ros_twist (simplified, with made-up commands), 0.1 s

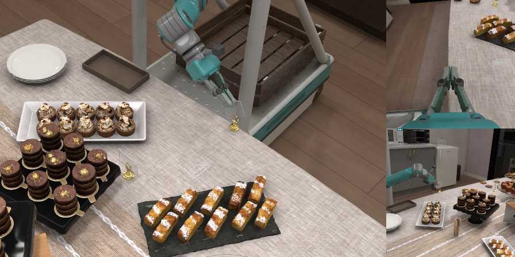R 727 453 831, 1 80 -60, 100 -4 -4, 1. Camera 1683 1045 1828, -57 -42 -70, -63 78 5

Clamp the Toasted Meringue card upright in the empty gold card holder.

twist: {linear: {x: 0.000, y: 0.000, z: 0.000}, angular: {x: 0.00, y: 0.00, z: 0.00}}
gripper: {position: 0.000}
